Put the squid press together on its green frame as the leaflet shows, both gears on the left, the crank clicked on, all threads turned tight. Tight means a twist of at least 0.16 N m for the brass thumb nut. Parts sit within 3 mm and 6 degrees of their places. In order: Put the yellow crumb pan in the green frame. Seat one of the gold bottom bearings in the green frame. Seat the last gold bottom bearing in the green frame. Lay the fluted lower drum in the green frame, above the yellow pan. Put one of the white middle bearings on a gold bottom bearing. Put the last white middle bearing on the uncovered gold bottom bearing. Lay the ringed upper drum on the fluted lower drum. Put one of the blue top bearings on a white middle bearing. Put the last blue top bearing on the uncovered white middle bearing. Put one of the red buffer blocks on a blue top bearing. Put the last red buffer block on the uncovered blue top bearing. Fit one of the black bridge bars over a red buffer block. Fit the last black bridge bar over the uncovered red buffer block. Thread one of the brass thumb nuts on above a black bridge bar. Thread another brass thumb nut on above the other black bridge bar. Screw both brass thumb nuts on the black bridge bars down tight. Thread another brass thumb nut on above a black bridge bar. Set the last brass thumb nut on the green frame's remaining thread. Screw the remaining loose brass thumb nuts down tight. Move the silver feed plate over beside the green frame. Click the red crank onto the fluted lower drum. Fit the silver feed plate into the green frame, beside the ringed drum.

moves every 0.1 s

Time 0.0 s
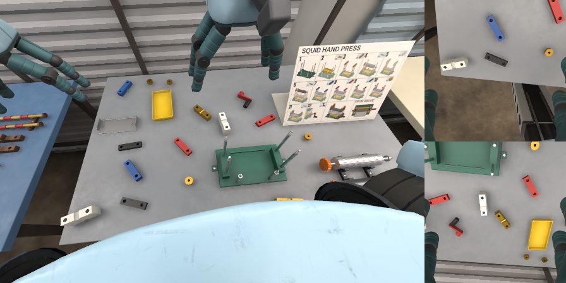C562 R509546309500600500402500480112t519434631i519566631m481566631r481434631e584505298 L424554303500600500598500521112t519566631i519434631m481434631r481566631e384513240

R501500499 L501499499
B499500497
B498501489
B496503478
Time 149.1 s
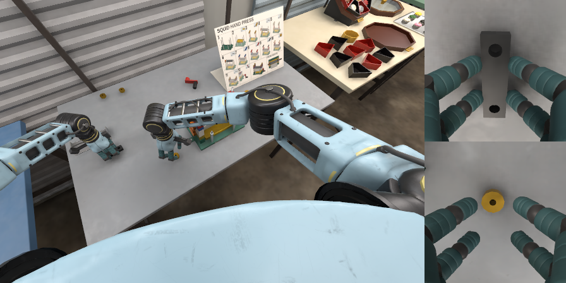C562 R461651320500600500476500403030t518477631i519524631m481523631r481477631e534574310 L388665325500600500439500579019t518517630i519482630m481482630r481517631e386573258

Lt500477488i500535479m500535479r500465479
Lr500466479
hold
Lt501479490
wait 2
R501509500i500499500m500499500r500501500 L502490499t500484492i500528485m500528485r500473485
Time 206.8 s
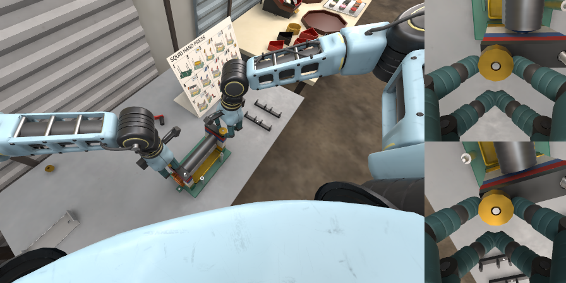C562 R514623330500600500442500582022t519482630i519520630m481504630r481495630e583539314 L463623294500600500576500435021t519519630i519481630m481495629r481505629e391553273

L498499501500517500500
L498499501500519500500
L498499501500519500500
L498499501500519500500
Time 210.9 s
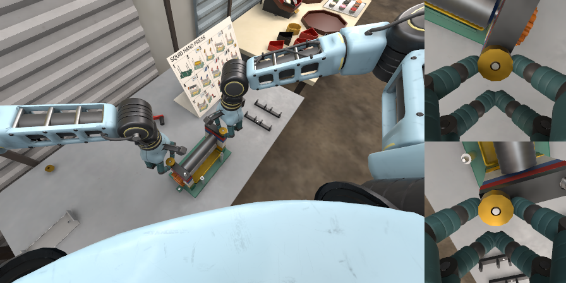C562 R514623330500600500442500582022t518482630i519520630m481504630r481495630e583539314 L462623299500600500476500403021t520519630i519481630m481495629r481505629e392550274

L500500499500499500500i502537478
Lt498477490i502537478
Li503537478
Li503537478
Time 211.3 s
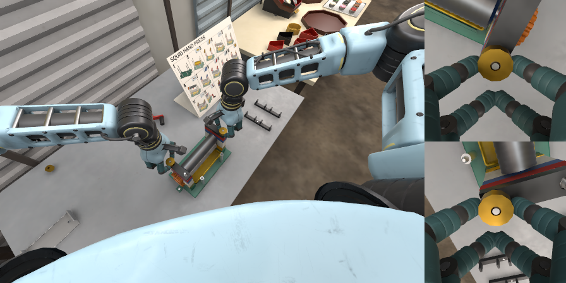C562 R514623330500600500442500582022t518482630i519520630m481504630r481495630e583539314 L462623299500600500478500403021t519519630i519481630m481495629r481505629e392550274

Li503536478
R501499499500502500500 Li503536478
R502499499500508500500 Li503537478
R503499498500513500500 Li503537478
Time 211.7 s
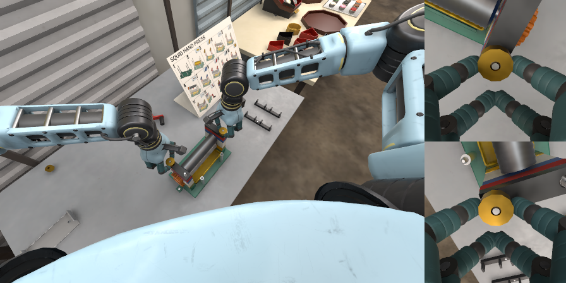C562 R514623330500600500446500584021t518482630i519520630m481504630r481495630e583539314 L462623299500600500478500402021t519519630i519481630m481495629r481505629e392550274

R503499498500517500500 Li503537478
R503499497500519500500 Li503537478
R503499497500519500500 Li503537478
R502499497500520500500 Li503537478
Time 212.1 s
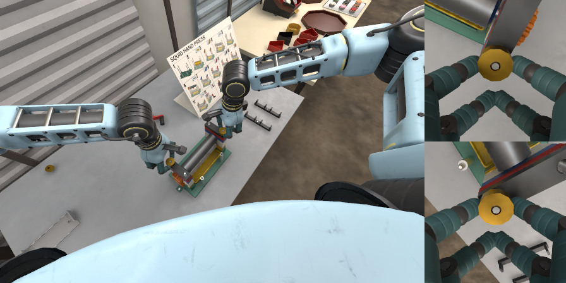C562 R515623329500600500464499593021t518482630i519520630m481504630r481495630e584539314 L462623299500600500478500402021t519519630i519481630m481495629r481505629e392550274

R502499496500520500500 Li503537478
R502499496499520500500 Li503537478
R502499496499520500500e498497500 Li503537478
R501499496500520500500 Li503536478
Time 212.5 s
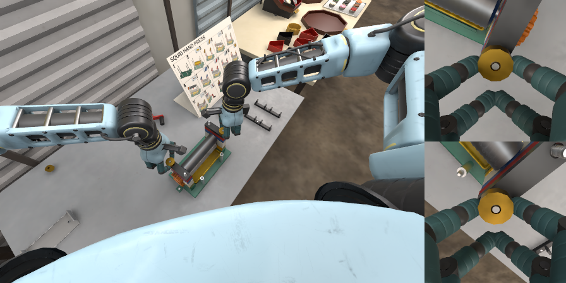C562 R515623328500600500485500599021t518482630i519519630m481504630r481495630e584539314 L462623299500600499478500402021t519519630i519482630m481495629r481505629e392550274

R501499496500520500500 Li503536478
R501499496500519500500 Li503536478
R501499497500515500500 Li503536478
R500499497500511500500i499464478 Li503536478
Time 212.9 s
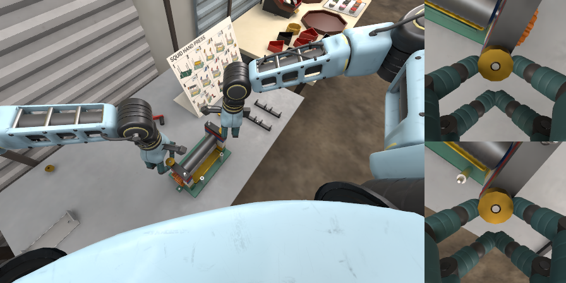C562 R515623327500600500503500600021t517482630i519519630m481504630r481495630e584539314 L462623299500600499478500402021t519519630i519482630m481495629r481505629e392550274

R500499498500509500500 Li503536478
R500499498500508500500i499464478 Li503536478
R500499498500508500500i499464478 Li503536478
R500499498500507500500i498464478 Li503536478
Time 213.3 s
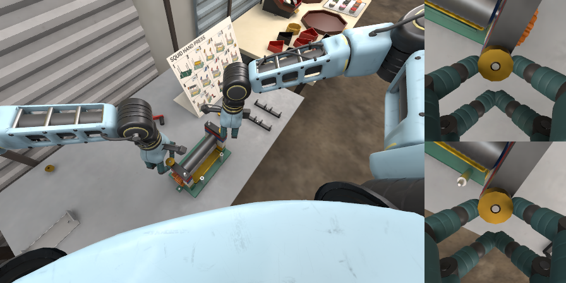C562 R515623327500600500512500599021t517482630i519519630m481504630r481495630e584539314 L462623299500600500478500402021t519519630i519482630m481495629r481505629e392550274

R500499498500507500500i498464478 Li504536478
R500499498500507500500i498464478 Li504536478
R500499498500508500500t502523489i498464478 Li504536478
R500499498500508500500i498464478 Li504536478
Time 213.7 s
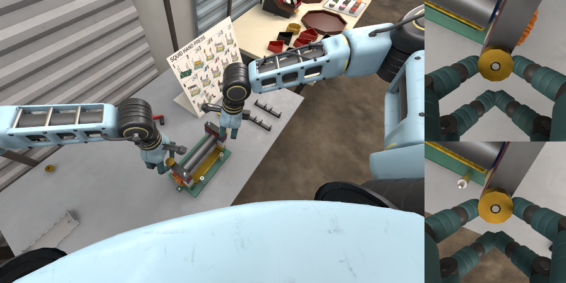C562 R515623326500600500519500598021t518482630i519519630m481504630r481495630e584539314 L462623299500600500478500402021t519519630i519482630m481495629r481505629e392550274

R500499498500508500500i498464478 Li504536478
R500500499500500500500i498464479 L500500499500500500500i504536478
Ri498464478 Li504537478
Rt501523490i497464479 Li504536478
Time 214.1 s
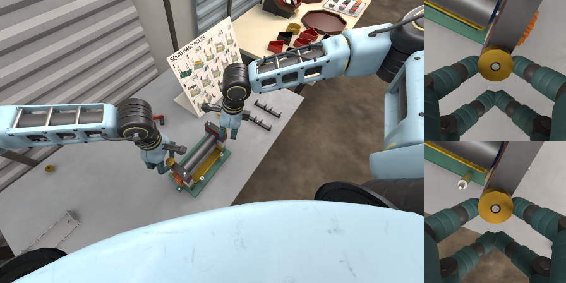C562 R515623326500600500520500598021t518482630i519519630m481504630r481495630e584539314 L462623299500600499479500402021t519519630i519482630m481495629r481505629e392550274

Ri497464478 Li504536478
Ri497464478 Li504536478
Rt501522490i498465480m500469476r500532477 Lt499478490i502535479m500530478r500470478
Rt500511496i499482493m500483491r500517491 Lt500489496i502518492m500516491r500484491
Rt500499500i500501500m500501500r500499500 Lt500501500i500499500m500499500r500501500
Rt500498500i500502500m500502500r500498500 Lt500502500i500498500m500498500r500502500
Rt500496500i500504500m500504500r500496500 Lt500504500i500496500m500496500r500504500
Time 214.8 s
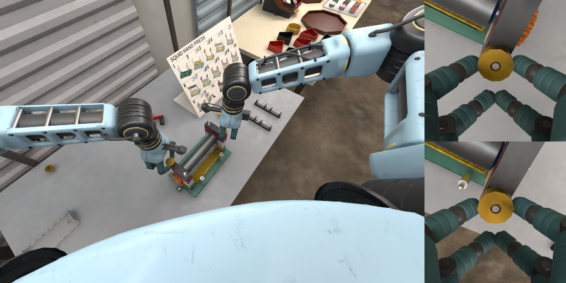C562 R515623326500600500519500598026t518480630i519522631m481507631r481492630e584539314 L462623299500600499478500402026t519521630i519479631m481493630r481507630e392550274

Rt500488500i500511500m500518500r500482500 Lt499511500i500490500m500483500r500517500
Rt501486500i500513500m500520500r500481500 Lt499513501i500488500m500481501r500519501
Rt501493500i500507500 Lt499507501i500494500m500483501r500517501
Rt500501501i500499500m500510500r500491500 Lt500498501i500499501
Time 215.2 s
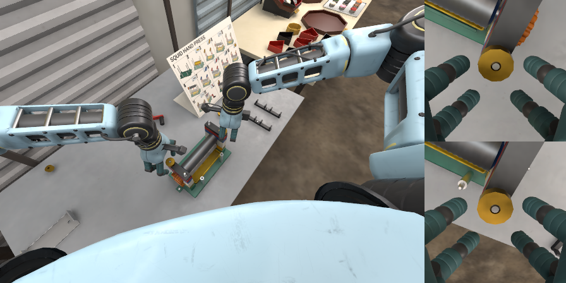C562 R515623326500600500520500598048t519468630i519532631m481523631r481476631e584539313 L462623299500600499478499402046t518532631i519470631m481477631r481523631e392550274

R500493499t500504501 L500493499
R500483499t500500501i500499500m500503500r500497500 L500484499t500499500i500501500m500497500r500503500
R501475510502493500500t500501500i500499500 L490477504501491500500t500499500
R503470526505482500500t500499500i500501500m500502500r500497500 L475475511502476501500t500501500
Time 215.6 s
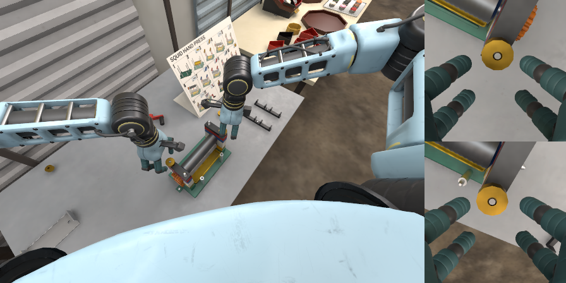C562 R515618328500600501516499599042t519471631i519529631m481528631r481472631e585538313 L460618300500600500483500402041t519529631i519471631m481472631r481528631e391549273

R505479546508466498500m500502500e499492499 L458483518503460501500
R505495562512452496500t500499500e493499503 L445495522504447501500m500499500r500501500
R505514569514442493500t500498500i500502500m500502500r500498500e487507507 L439507522505439500500
R504529569516437491500e484513509 L437514520506435500500i500499500m500499500r500501500
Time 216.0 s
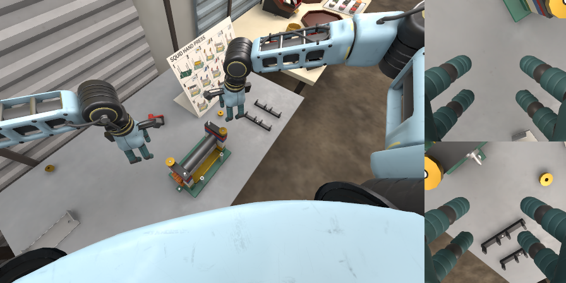C562 R517617348500599513464488593045t519469631i519530631m481530631r481470631e584537313 L443617307499600504540504408042t519529631i519471631m481471631r481529631e383548263

R503540565517435488500t500498500i500503500m500503500r500498500e481518510 L440517516507434499500
R501548560518435485500i500502500m500502500e476522511 L443518513508433499500t500501500m500499500r500501500
R496555555518437483500t500498500i500502500m500503500r500497500e466527513 L445518510508433497500
R490559551517440481500t500498500 L446518508508433496500i500499500m500499500r500501500
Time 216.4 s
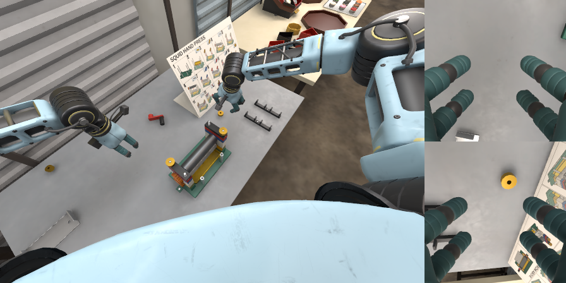C562 R516633368500595531411486544049t519468631i519532631m481533631r481468631e577543317 L424623312496599510592507461043t519530631i519471631m481471631r481529631e378550251

R486557543515449482500e462540508 L448519506509434495500
R485549534512461485500e466539504 L449519505509434495500t500501500i500499500m500499500r500501500
R488535521509474490500 L450518503509434494500
R493520511 L451518502510434493500i500499500m500499500r500502500
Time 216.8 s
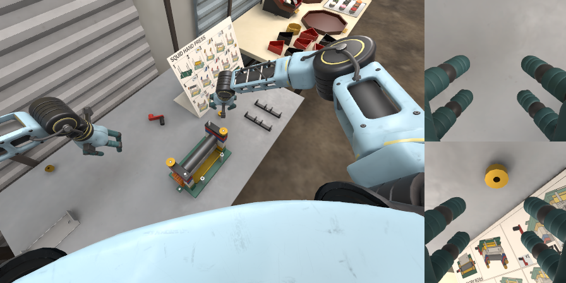C562 R512648379500591542400499502050t519466631i519533631m481534631r481466631e566555319 L408629314493599515594501535044t519531631i519470631m481470631r481530631e376552242

L452517501511434492500
L453517500511435491500t500501500i500499500m500498500
L452517499512435489500
L452518499512435488500t500501500i500499500
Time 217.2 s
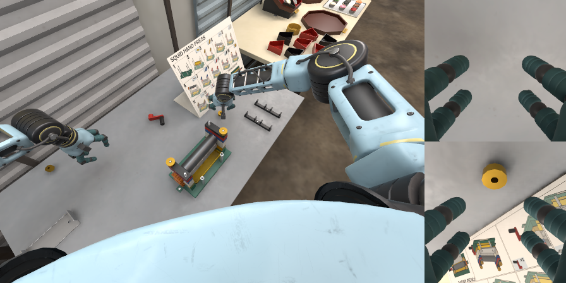C562 R511649380499590544400500499050t519466631i519533631m481534631r481466631e564557319 L392635315491597522546485588046t519531631i519469631m481469631r481531631e374554235

L451517498512435487500
L451517497512436487500t500501500i500498500r500501500
L451517496513436486500
L450517495513436485500t500501500m500499500
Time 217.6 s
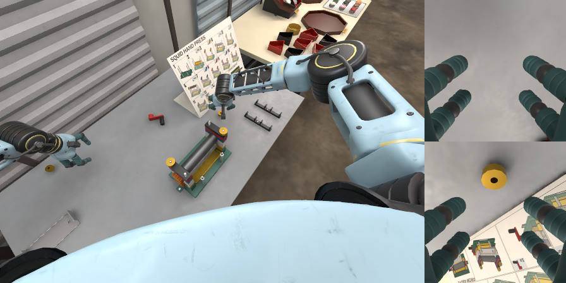C562 R511649380499590544400500499050t519466631i519533631m481534631r481466631e564557319 L375641314488596527473471592048t519532631i519468631m481468631r481532631e374555231

L448516494514436484500
L446516492514437483500t500501500r500501500e499499497
L444516491515437482500e500500500
L442515491515438481500t500501500i500499500m500499500r500501500e501503501
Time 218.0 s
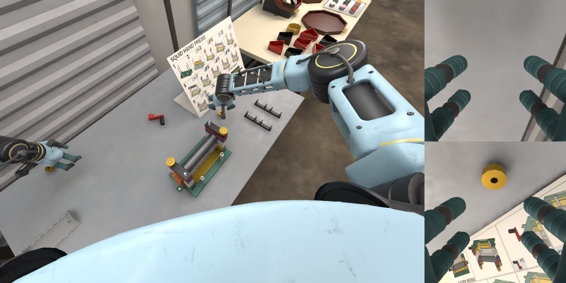C562 R511649380499590544400500499050t519466631i519533631m481534631r481466631e564557319 L357647312486594532416472545049t519533631i519467631m481467631r481533631e374555229

L438514489516438481500e501506503
L433512488516439480500
L434506489515444481500
L440499490513453484500
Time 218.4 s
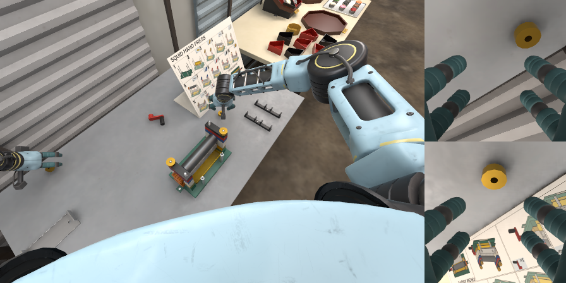C562 R512649380499590544400500499050t519466631i519533631m481534631r481466631e564557319 L336651309484591538403491479050t519533631i519467631m481467631r481533631e374558231

L457495494509467489500
L475494496505481494500
hold
hold
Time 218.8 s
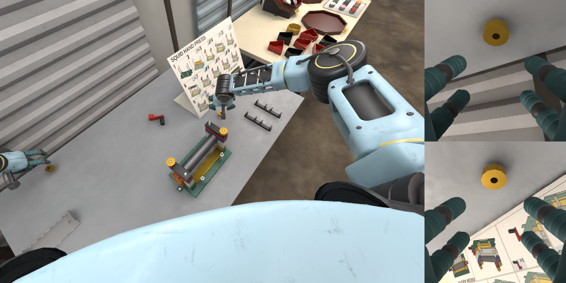C562 R512649380499590544400500499050t519466631i519533631m481534631r481466631e564557319 L328650308482590539409500458050t519533631i519467631m481467631r481533631e375559232

hold
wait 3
R502500499 L503499500
hold
hold
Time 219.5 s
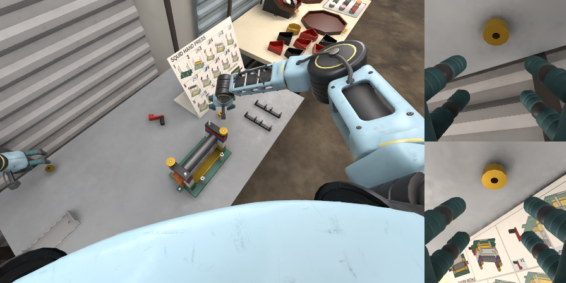C562 R512649380499590544400500499050t519466631i519533631m481534631r481466631e564557319 L327650308482590539410500457050t519533631i519467631m481467631r481533631e375559232

hold
R502501499t500501500m500499500r500501500 L502500499t500499500i500501501m500501501r500500501
R502508501t500503500i500496500m500496500r500504500 L501508500500501500500
R501517503t500508499i500489499m500488499r500512499 L500517500500502500500i500500501m500500501
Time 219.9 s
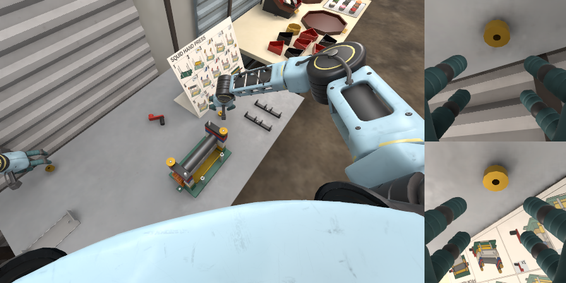C562 R512651381499590544400500499047t519468631i519532631m481532631r481468631e564557319 L327651308482590539409500458049t519533631i519467631m481467631r481533631e375560233

R500525505500499499500t500505499i500493499m500493499r500507499 L500525501500503500500t500493499i500511498m500511498r500489498
R500529505t500513497i500482496m500482496r500518496 L500529502500503500500t500496500i500504500m500504500r500496500
R501527505t500499501i500503501m500503501r500498501 L499527503t500492498i500513497m500513497r500487497
R501523504 L500522502t500500501i500499500m500499500r500501500
